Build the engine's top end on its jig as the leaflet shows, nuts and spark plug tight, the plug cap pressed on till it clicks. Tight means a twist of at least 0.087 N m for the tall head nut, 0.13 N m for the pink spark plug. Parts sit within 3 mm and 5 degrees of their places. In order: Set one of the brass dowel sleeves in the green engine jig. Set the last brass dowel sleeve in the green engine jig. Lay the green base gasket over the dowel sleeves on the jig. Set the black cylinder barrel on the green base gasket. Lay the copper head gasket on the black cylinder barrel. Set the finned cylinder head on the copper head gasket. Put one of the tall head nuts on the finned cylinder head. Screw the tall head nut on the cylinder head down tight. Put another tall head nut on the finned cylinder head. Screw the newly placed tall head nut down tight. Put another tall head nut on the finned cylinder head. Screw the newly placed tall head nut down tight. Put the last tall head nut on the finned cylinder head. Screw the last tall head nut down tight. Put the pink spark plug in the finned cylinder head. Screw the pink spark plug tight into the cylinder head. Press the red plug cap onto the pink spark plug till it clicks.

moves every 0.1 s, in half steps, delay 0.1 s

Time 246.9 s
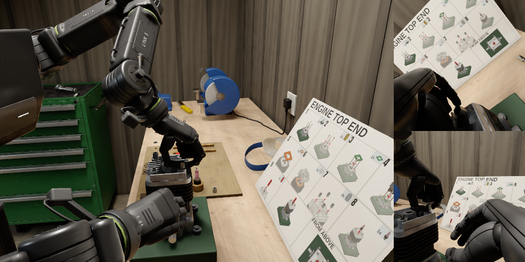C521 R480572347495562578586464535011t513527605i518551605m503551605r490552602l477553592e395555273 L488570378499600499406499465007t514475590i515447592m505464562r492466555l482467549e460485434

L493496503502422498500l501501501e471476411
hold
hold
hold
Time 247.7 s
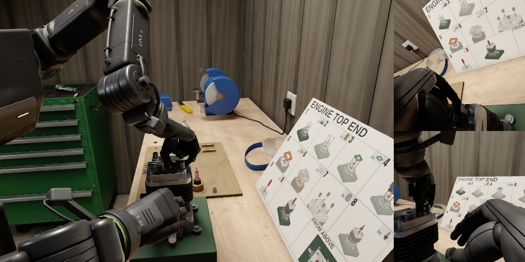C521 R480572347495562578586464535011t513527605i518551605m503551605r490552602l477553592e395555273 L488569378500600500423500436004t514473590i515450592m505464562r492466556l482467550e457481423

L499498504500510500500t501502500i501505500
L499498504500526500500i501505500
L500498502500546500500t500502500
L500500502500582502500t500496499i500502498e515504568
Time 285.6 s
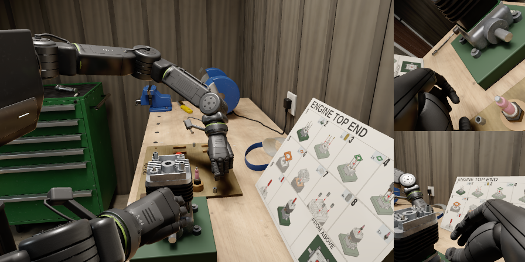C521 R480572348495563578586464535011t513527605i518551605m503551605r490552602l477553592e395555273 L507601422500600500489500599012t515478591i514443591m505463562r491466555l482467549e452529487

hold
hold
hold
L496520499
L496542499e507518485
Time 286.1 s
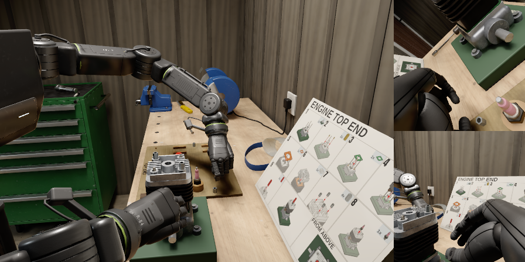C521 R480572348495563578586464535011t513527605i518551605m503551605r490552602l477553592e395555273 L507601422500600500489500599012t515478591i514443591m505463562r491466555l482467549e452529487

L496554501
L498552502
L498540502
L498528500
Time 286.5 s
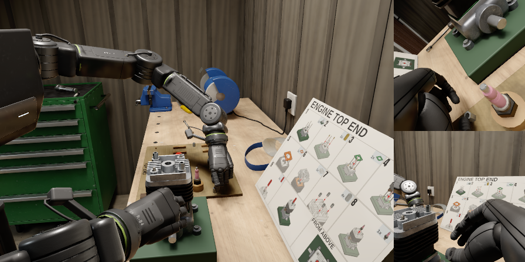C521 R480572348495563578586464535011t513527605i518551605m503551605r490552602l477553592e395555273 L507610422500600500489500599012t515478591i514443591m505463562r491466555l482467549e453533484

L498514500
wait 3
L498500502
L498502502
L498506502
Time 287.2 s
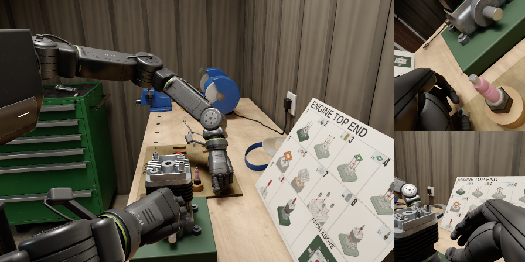C521 R480572348495563578586464535011t513527605i518551605m503551605r490552602l477553592e395555273 L507612422500600500489500599012t515478591i514443591m505463562r491466555l482467549e453535484

L498506500
L498506500
L498504502
L498504502
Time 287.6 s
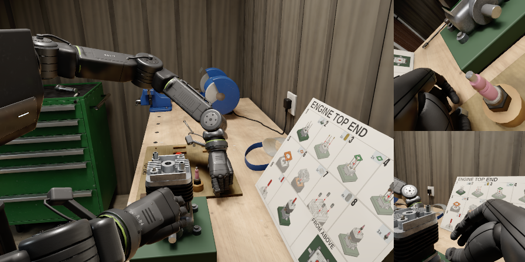C521 R480572348495563578586464535011t513527605i518551605m503551605r490552602l477553592e395555273 L507613422500600500489500599012t515478591i514443591m505463562r491466555l482467549e453536483

hold
hold
hold
Lt500497499i500502500l501501501
Lt500495499i500505500
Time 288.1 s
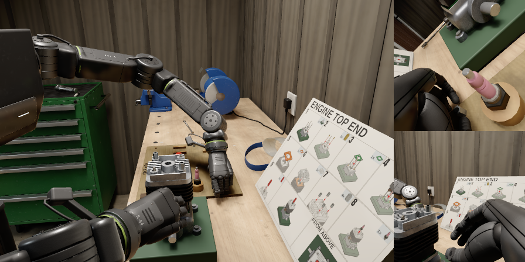C521 R480572348495563578586464535011t513527605i518551605m503551605r490552602l477553592e395555273 L507614422500600500489500599011t515477591i514443591m505463562r491466555l482467550e453536483

Lt500495500
Lt500497500i501505500
Li501505500
Lt500499500i501505500
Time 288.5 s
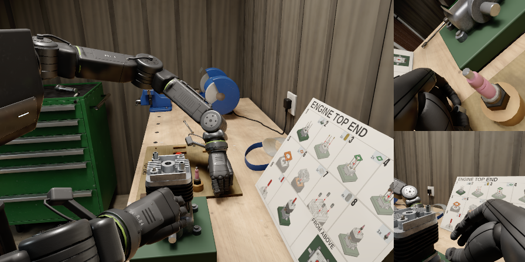C521 R480572348495563578586464535011t513527605i518551605m503551605r490552602l477553592e395555273 L507614422500600500489500599003t515473590i515450592m505463562r492466555l482467550e453536483

Lt500499500i500505500
Lt500500501i500501500
Lt500499499i500502499l500500499
L498500500t501497498i501503498m500500497r500500497l500500498
L498502500
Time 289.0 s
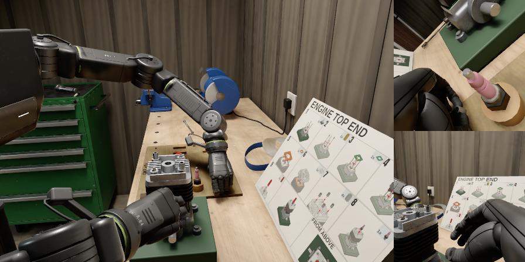C521 R480572348495563578586464535011t513527605i518551605m503551605r490552602l477553592e395555273 L507614422500600500489500599002t515473591i515452592m505463562r492466555l482467550e453536483

Lt500496498i500504498m500500497l501500498
Lm500500497r500500498l501500498
Li501504499r500500498
Lm500500497r500500498l500500498
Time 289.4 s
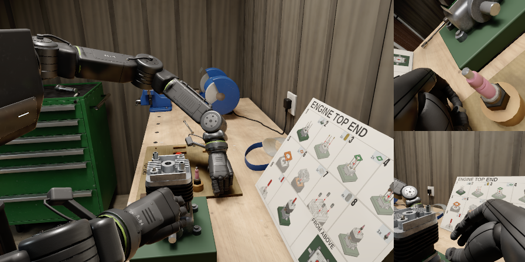C521 R480572348495563578586464535011t513527605i518551605m503551605r490552602l477553592e395555273 L507614422500600500489500599001t515472590i515453591m505463558r492466552l483467547e453536483

L498500502r500500498
hold
L498502502i500504498m500499498r500499498l500499499
hold
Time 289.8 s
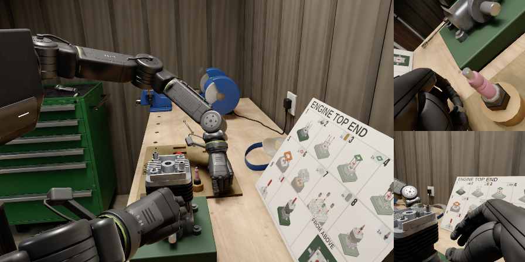C521 R480572348495563578586464535011t513527605i518551605m503551605r490552602l477553592e395555273 L507614422500600500489500599001t515472590i516453592m505463555r492466550l482467545e453536483

hold
L498500502
Lr500499499l500499499
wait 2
L498484502
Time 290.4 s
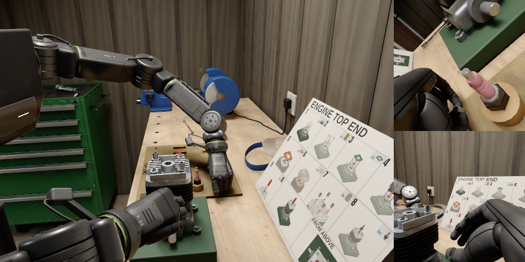C521 R480572348495563578586464535011t513527605i518551605m503551605r490552602l477553592e395555273 L507614422500600500489500599002t514472590i516453591m505462554r492465548l482465544e453536483

L498470502
L500456500
L498452500
L498450500
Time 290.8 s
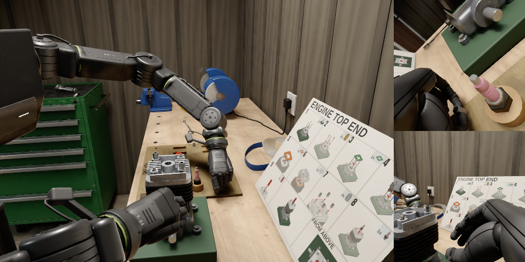C521 R480572348495563578586464535011t513527605i518551605m503551605r490552602l477553592e395555273 L507610422500600500489500599002t514472590i516453591m505462554r492465548l482465544e453533485

L498450500
L498450500
L498452500
L498452500e504474503
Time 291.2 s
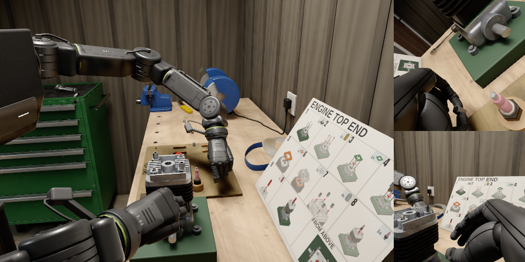C521 R480572348495563578586464535011t513527605i518551605m503551605r490552602l477553592e395555273 L507602422501600500489500599002t514472590i516453591m505462554r492465548l482465544e452529487

L498452500
L498448500
L496444497500498502500
L496438491500492500500
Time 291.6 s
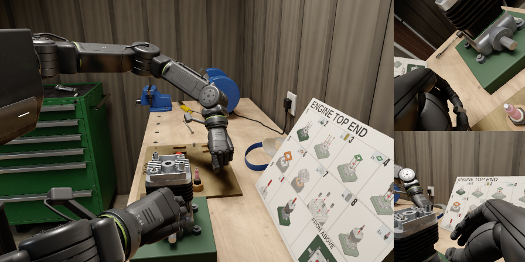C521 R480572348495563578586464535011t513527605i518551605m503551605r490552602l477553592e395555273 L507594422500600500489500599002t514472590i516453591m505462554r492465548l482465544e452525489

L493432482500484500500
L490430469500472500500
L486432458500462500500
L485442452500454500500e503446495
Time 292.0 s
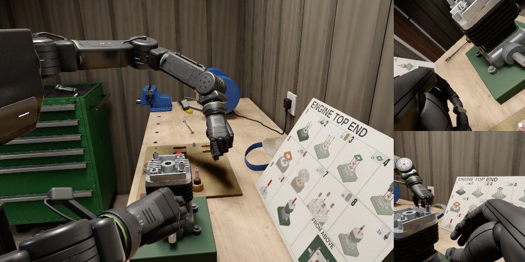C521 R480572348495563578586464535011t513527605i518551605m503551605r490552602l477553592e395555273 L506583419500600500479500598002t514472590i516453591m505462554r492465548l482465544e451519490

L486450448500452500500
L484460446500452502500
L482464445498452502500
L480466447498450500500
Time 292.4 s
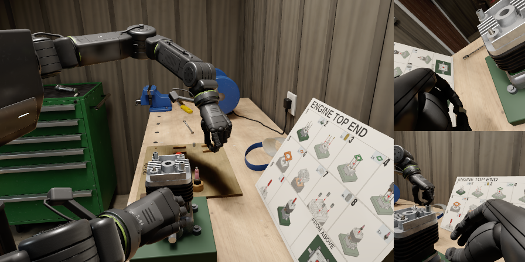C521 R480572348495563578586464535011t513527605i518551605m503551605r490552602l477553592e395555273 L504575410500600501453499588002t514472590i516453591m505462554r492465548l482465544e452510488

L476466446498450500500
L470466447500450500500
L462468445500450500500
L454468444500450500500
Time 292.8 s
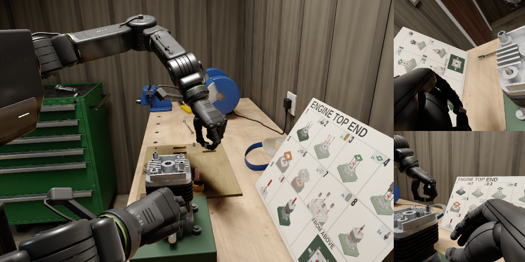C521 R480572348495563578586464535011t513527605i518551605m503551605r490552602l477553592e395555273 L500570401500600500430499572002t514472590i516453591m505462554r492465548l482465544e454504483

L448466445500450500500
L440466443498450500500
L436466444500450500500
L432468443500450500500e527464418
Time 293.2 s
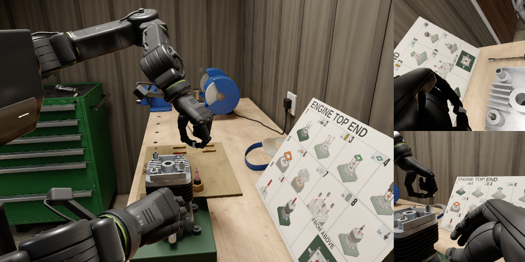C521 R480572348495563578586464535011t513527605i518551605m503551605r490552602l477553592e395555273 L492564392500600500413500549002t514472590i516453591m505462554r492465548l482465544e458500474

L430468443500450500500e522448402
L430470443500450500500e512428388
L433474446500450500500e500418380
L446500456500450500500e492426378
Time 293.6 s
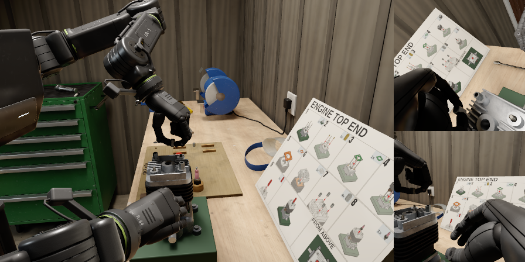C521 R480572348495563578586464535011t513527605i518551605m503551605r490552602l477553592e395555273 L481559382500600500403500522002t514472590i516453591m505462554r492465548l482465544e461490457

L459528469500452500500e489446382
L476550485500458500500e491468400
L489552496500468500500e493482423
L496536501e495492452
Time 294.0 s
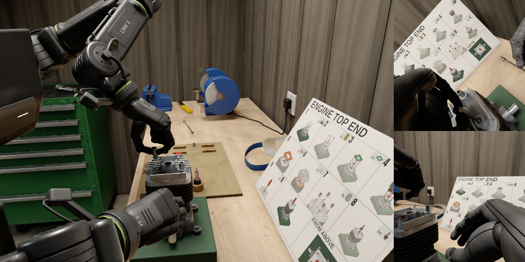C521 R480572347495562578586464535011t513527605i518551605m503551605r490552602l477553592e395555273 L475564376500600500400500496002t514472590i516453591m505462554r492465548l482465544e460482440

L499518504500492500500
hold
L497500504
hold
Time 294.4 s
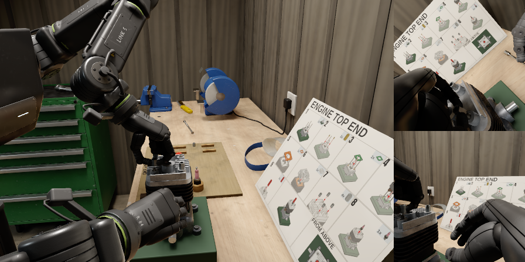C521 R480572347495562578586464535011t513527605i518551605m503551605r490552602l477553592e395555273 L475567377500600500400500490002t514472590i516453591m505462554r492465548l482465544e459482437

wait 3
L499500504
hold
hold
L499502504
L497506504t501496500
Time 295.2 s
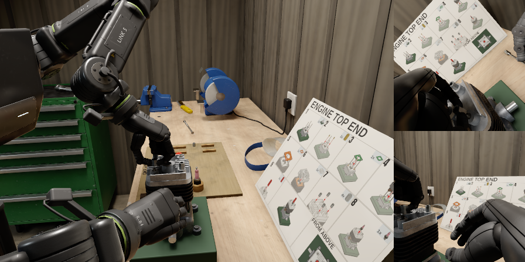C521 R480572347495562578586464535011t513527605i518551605m503551605r490552602l477553592e395555273 L475567377500600500400500490002t514472590i516453591m505462554r492465548l482465544e459482437

L497510504
L497512504
L497510504
hold
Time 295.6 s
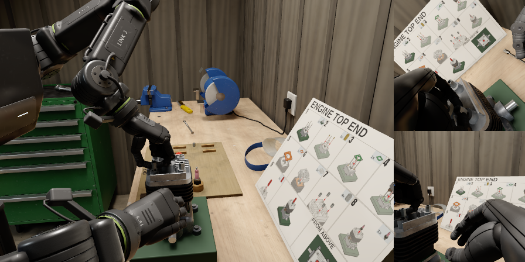C521 R480572347495562578586464535011t513527605i518551605m503551605r490552602l477553592e395555273 L474569377500600500400500490002t515472591i516454591m505462554r492465548l482465544e460483437

hold
hold
L500502502500540500500t501495497i501505497
L502502500500582500500t501492496i502507496e499500565
L502502500500618500500m500500499l500500499
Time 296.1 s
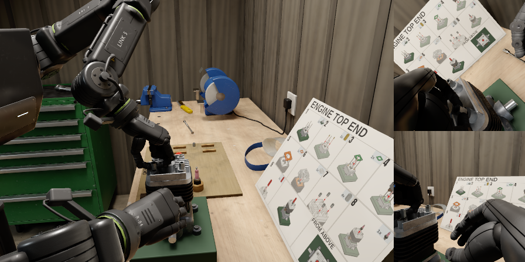C521 R480572347495562578586464535011t513527605i518551605m503551605r490552602l477553592e395555273 L474570377500600501400500500002t515472590i516454591m505462554r492465548l482465544e460483441

L502500500500630500500i501507496r500499499
L500500500500632502500e496522603
L500500500500630502500e498534591
L500500500498616502500e499528565
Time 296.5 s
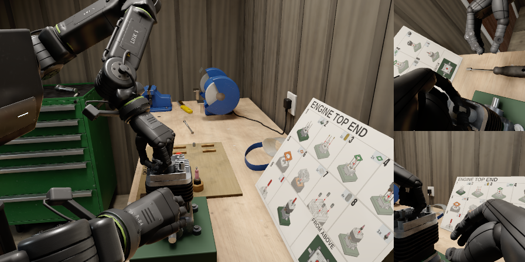C521 R480572347495563578586464535011t513527605i518551605m503551605r490552602l477553592e395555273 L475570376499600502425498566001t515472590i517454591m505462553r492464547l482465543e459486457

L500498500496602501500e496508530
L500498500496588499500e505528525
L500498498496590499500e520586541
L500498498496596499500
